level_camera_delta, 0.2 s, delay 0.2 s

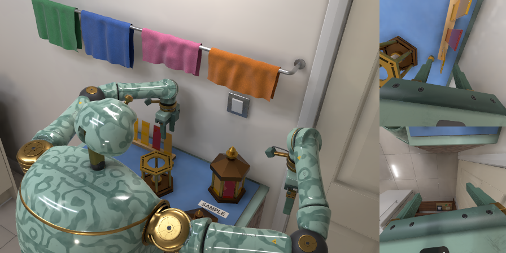R 333 845 799, 1 100 0, 33 0 94, 110. L -55 975 1264, 0 100 -1, 51 1 86, 52. Base. Camera 1119, 2 60 80, 100 -4 0

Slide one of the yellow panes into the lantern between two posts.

R500500500 L500504500500501500500 B500500500
